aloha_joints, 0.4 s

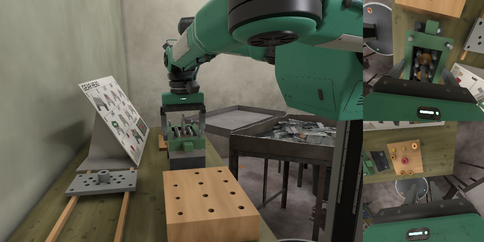R joints 108 67 -94 131 -77 94 -116, 420 -289 1048, 1 1 -100, 0 -100 -1, 36. L joints 97 19 -101 105 -86 79 -8, 506 1 935, 0 0 -100, 100 -5 0, 92. Torso joints 610. Camera 617 655 1141, -15 -96 -24, -99 17 -4
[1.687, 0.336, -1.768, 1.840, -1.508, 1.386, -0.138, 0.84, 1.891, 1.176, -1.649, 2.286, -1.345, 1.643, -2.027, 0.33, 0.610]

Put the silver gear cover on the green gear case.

[1.687, 0.337, -1.766, 1.839, -1.505, 1.387, -0.139, 1.00, 1.891, 1.176, -1.649, 2.286, -1.345, 1.643, -2.027, 0.33, 0.610]
